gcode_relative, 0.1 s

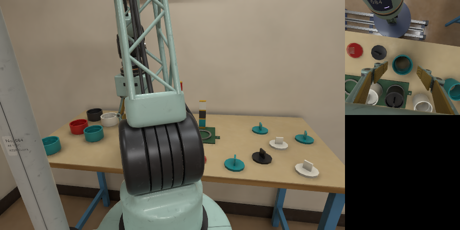R 470 93 879, 0 0 -100, 23 97 0, 110. Base. Camera -327 -16 1289, 92 -3 -39, -5 -100 -3

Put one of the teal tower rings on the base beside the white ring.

G91 G1 X0.0 Y-0.1 Z-7.1
